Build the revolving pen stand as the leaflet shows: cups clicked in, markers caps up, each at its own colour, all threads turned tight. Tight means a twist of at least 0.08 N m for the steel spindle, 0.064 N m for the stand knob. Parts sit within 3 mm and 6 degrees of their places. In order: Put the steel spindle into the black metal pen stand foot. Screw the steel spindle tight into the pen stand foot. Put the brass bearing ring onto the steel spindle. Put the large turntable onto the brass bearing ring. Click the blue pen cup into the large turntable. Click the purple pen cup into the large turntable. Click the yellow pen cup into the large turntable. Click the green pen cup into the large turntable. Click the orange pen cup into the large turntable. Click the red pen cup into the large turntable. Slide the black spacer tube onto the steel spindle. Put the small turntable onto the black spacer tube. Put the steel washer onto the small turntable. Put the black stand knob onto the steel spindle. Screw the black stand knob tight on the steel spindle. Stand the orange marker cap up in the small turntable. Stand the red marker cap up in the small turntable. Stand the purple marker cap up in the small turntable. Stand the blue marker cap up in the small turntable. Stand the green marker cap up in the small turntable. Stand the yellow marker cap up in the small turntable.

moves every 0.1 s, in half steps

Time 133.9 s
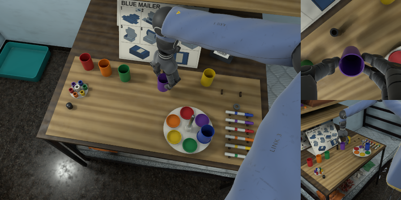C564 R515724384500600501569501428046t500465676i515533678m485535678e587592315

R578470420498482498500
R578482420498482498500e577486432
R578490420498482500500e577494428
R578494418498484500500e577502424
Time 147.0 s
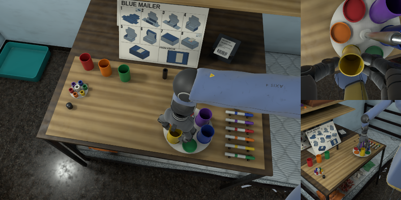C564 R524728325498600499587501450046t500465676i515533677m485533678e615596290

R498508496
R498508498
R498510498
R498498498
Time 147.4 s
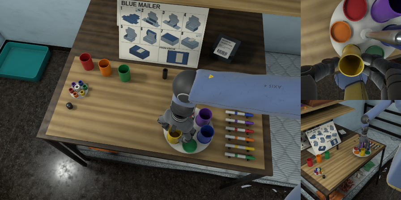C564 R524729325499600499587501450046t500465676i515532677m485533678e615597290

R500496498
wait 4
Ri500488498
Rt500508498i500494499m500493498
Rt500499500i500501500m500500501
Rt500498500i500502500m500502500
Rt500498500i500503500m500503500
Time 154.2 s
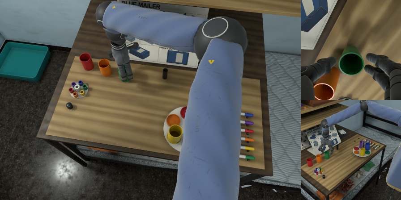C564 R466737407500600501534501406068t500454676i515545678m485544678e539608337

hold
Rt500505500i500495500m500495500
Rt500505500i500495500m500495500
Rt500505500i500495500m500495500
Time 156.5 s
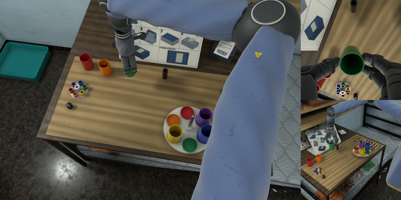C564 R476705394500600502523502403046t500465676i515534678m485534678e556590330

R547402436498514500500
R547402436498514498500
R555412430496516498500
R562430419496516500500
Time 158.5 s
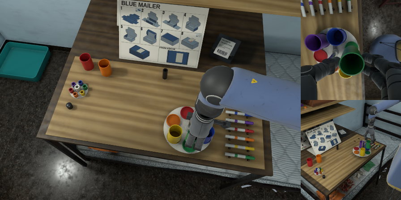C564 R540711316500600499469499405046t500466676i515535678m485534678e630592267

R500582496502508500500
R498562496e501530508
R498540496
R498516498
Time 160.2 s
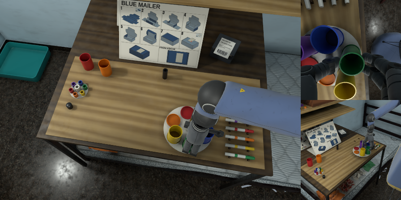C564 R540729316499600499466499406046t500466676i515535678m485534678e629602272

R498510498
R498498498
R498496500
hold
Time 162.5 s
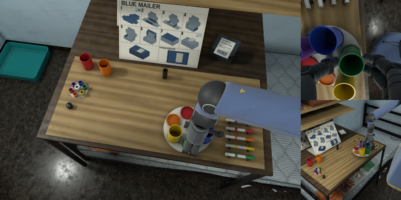C564 R540729316499600499466499406055t500461676i515539679m485538678e629602271

Rt500494500i500503500m500504500
Rt500498500
hold
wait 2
R498488498
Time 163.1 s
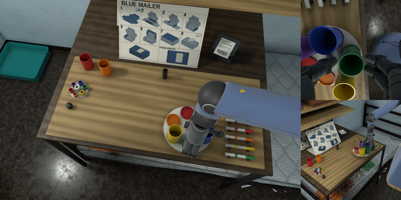C564 R540729316499600499466499406063t500456676i515542679m485542678e629602271

R498466498
R498438498
R498414496500502498500e507468479
R496396498498506498500e505456480
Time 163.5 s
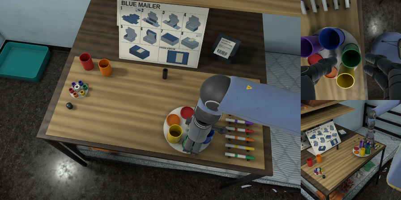C564 R540717316499600500466500406063t500457676i515542679m485542678e630597268

R494384500498506500500e506452473
R483388513498506500500e493452492
R457410541500508498500e469448536
R433442565498508498500e443452574
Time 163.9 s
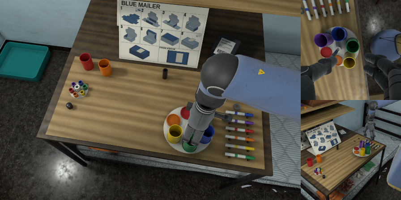C564 R536694320499600500461500408063t500457676i515542679m485542678e627586269

R416472580498508498500e429460594
R412490585500506500500
R412494583500506500500
R414496581502508500500
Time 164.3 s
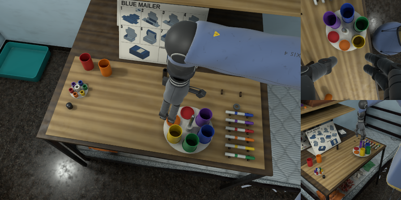C564 R518691339500600498456499410063t500457676i515542679m485542678e609578291

R412496583502508502500e418490578
R412498583502506502500e417492572
R412498585502506500500e413498571
R412498583502508500500e408486563
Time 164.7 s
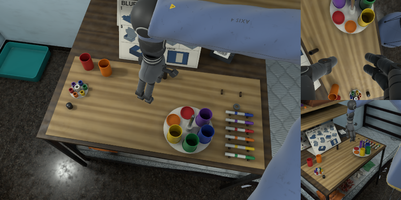C564 R499691358500600498451498413063t500457676i515542679m485542678e589576308

R414496583504508500500e400468556
R418496580504506500500e404482551
R416500582504506502500e406502551
R416512582502508502500e406518551
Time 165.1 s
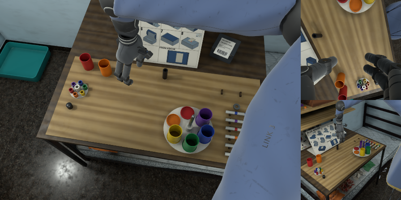C564 R480691376500600498446499416063t500457676i515542679m485542678e566571320

R416524582502508500500e402528551
R420540578502506500500e401540549
R423554576504506500500e405550545
R429564571504508500500e405558541
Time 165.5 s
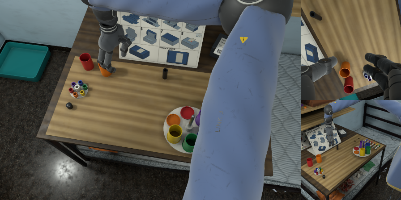C564 R462700395500600498442499419063t500457676i515542679m485542678e543579331

R433566567504508500500
R434564563504506502500
R442558556504506502500
R453548548504506500500
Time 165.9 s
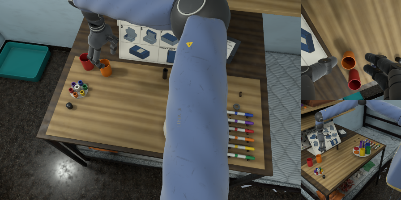C564 R447714409500600498437498422063t500457676i515542679m485542678e523591338

R463538537
R472528526
R487512511
R498500502
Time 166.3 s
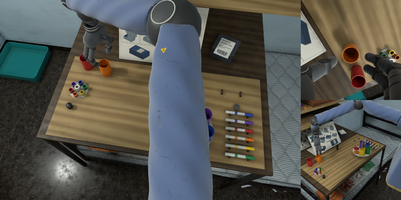C564 R441721415500600499436499423063t500457676i515542679m485542678e512597340

hold
hold
R498524498t500497500i500503499m500502499
R496548498502502500500
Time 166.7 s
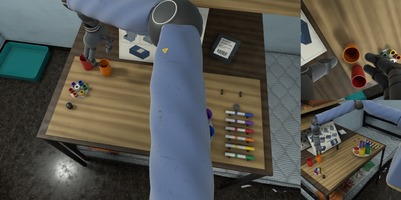C564 R442722415500600500436500423064t500456676i515542678m485542678e513599340

R498560498t500498500i500502500m500502500
R500554500e484534503
R500544498e486532503
R498530496
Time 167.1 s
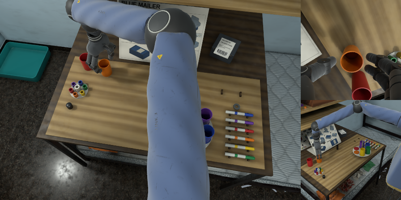C564 R441735415500600500436500423068t500454676i515545678m485545678e511606341

R500514498
hold
hold
hold
Rt500504500i500496500m500496500
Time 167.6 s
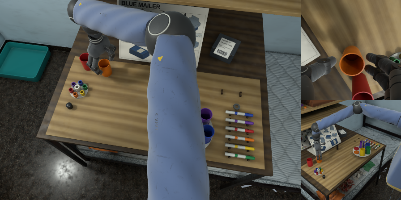C564 R441737416500600500436500423068t500454676i515544678m485544678e511607341

Rt500505500i500495500m500495500
Rt500505500i500495500m500495500
Rt500505500i500495500m500495500
Rt500505500i500495500m500495500
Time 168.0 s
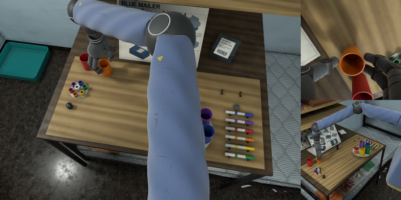C564 R441737416500600500436500423056t500460677i515539678m485539678e511607341

Rt500505500i500494500m500495500
Rt500505500i500494500m500495500
Rt500505500i500494500m500499500
Rt500503499i500497499m500497499
Rt500509498i500493498m500492498
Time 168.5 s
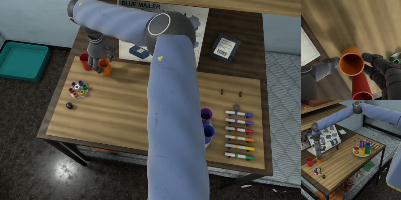C564 R441737415500600500436500423049t500464677i515534679m485536678e511607341

Rt500516496i500488497m500487497
Rt500518495i500486497m500486497
Rt500519495i500485497m500485497
hold
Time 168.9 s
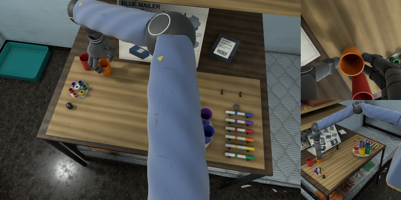C564 R441737416500600500436500423046t500466676i515533678m485534678e511608341

Ri500485496
hold
R500494496
R505476492
R515456483
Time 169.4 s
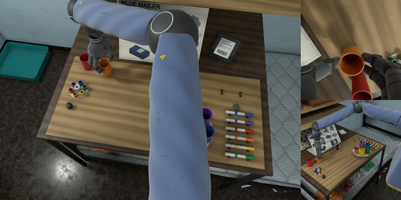C564 R443734415500600501436500423046t500466676i515533678m485534678e512606341

R541454461500504500500
R568464439500508500500
R585478426500510500500e613476482
R590484419498512500500e609480478
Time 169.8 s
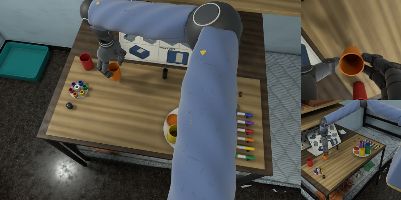C564 R458728401500600502431501427046t500466676i515533678m485534678e533598338

R592486417496512498500
R592486417498512500500
R594488415498512500500
R594488417498512500500e605492456
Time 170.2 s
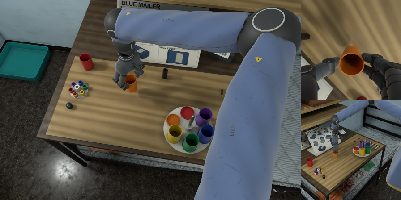C564 R479725383500600502425501434046t500466676i515533678m485534678e560595330

R594486417498512498500e599490453
R594486415496512498500e600492446
R594486415496514500500e600496440
R594488417498514500500e599498434
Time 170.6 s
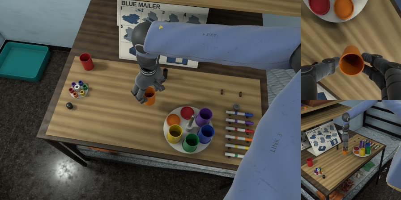C564 R500722365500600501419501442046t500466676i515533678m485534678e583592317

R592486419498512498500
R590488419498512498500
R581492428498510498500
R570500437498508500500e566510439
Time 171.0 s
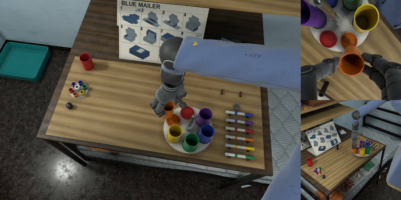C564 R519721349500600501414501448046t500466676i515533678m485534678e604592301

R547514456e543512459
R528522474
R511516487498500498500
hold
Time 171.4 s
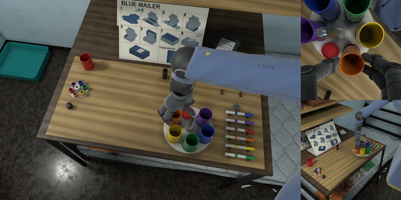C564 R525724344500600501414500449046t500466676i515533678m485534678e610595295

hold
R498496496
hold
hold
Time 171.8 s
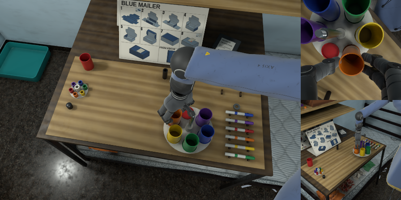C564 R525724343500600500414501450046t500466676i515533678m485534678e610594295

R498500498
R498504500
R498508500502500500500
R498508498
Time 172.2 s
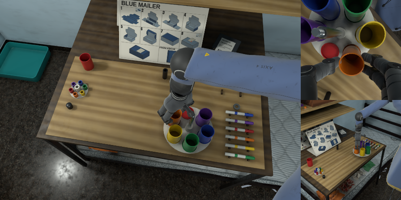C564 R525726344500600501414501450046t500466676i515533678m485534678e610595295

R500508496
R498508498
R498508498
R498508498
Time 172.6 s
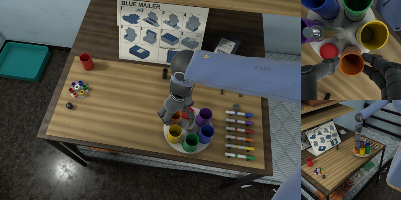C564 R524728344500600501414501450046t500466676i515533678m485534678e610597296

R498508498
R500510496
R500514496
R500496498
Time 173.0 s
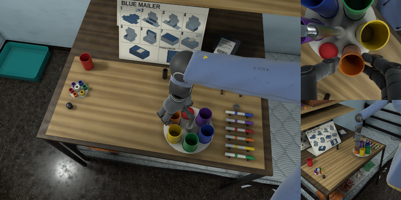C564 R524729344500600501414501450045t500466676i515533678m485534678e610598296

hold
hold
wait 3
R500498496t500509498i500493499m500493499
Rt500501500i500499500m500499500
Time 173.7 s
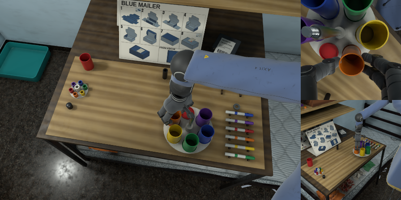C564 R524728344500600501414501450046t500465677i515534678m485535678e610597296

Rt500499500i500501500m500501500
Rt500497500i500503500m500503500
Rt500496500i500504500m500504500
Rt500492500i500508500m500508500
Rt500492500i500508500m500508500
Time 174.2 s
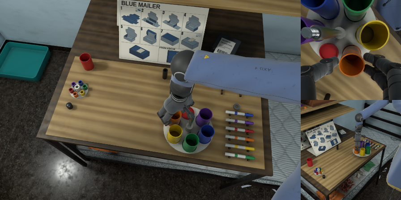C564 R525729344500600501414501450060t500458677i515540678m485541678e610598296

Rm500505500
hold
hold
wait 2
R494486500
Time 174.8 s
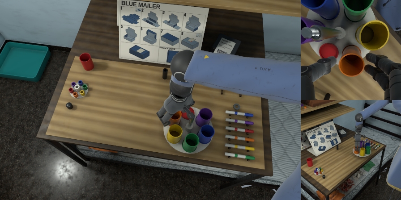C564 R525728344500600501414501450067t500455677i515544678m485544678e610597296

R488466505
R469460518500504500500
R441468540500512500500e457482541
R418480558500518500500e430488563
